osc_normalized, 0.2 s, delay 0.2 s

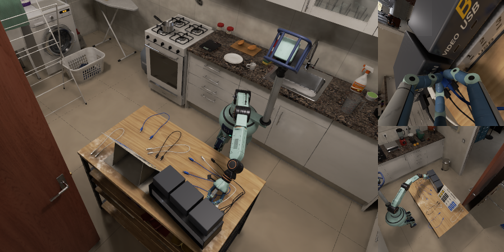R 775 292 158, 78 -6 -63, -63 4 -78, 5, tips 0 -5 140, 13 6 144, -12 4 144. Base. Camera 1499 601 1574, -57 -40 -72, -62 78 6

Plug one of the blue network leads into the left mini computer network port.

[-0.003, 0.004, -0.009, 0.000, 0.000, 0.000, 1.00, 0.000, 0.000, 0.000, 0.000, 0.000, 0.000, 0.000, 0.000, 0.000, 0.000, 0.000, 0.000]
